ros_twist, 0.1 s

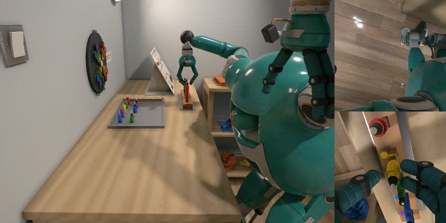R 154 -570 135, -3 0 -100, 88 -47 -3, 23, tips 0 -20 145, 12 20 147, -12 20 146. L 242 285 309, 0 0 -100, 0 -100 0, 126, tips 0 75 145, 12 -74 147, -12 -74 147. Base. Camera 580 645 441, -23 -91 -35, -97 25 0

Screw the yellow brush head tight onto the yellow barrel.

right_twist: {linear: {x: -0.001, y: -0.001, z: -0.003}, angular: {x: 0.00, y: -0.01, z: 0.35}}
right_gripper: {position: 0.023}
right_thumb: {thumb_x: 0.000, thumb_y: 0.000, thumb_z: 0.000}
right_index: {index_x: 0.000, index_y: 0.000, index_z: 0.000}
right_middle: {middle_x: 0.000, middle_y: 0.000, middle_z: 0.000}
left_twist: {linear: {x: 0.000, y: 0.000, z: 0.000}, angular: {x: 0.00, y: 0.00, z: 0.00}}
left_gripper: {position: 0.126}
left_thumb: {thumb_x: 0.000, thumb_y: 0.000, thumb_z: 0.000}
left_index: {index_x: 0.000, index_y: 0.000, index_z: 0.000}
left_middle: {middle_x: 0.000, middle_y: 0.000, middle_z: 0.000}
cmd_vel: {linear: {x: 0.000, y: 0.000}, angular: {z: 0.00}}
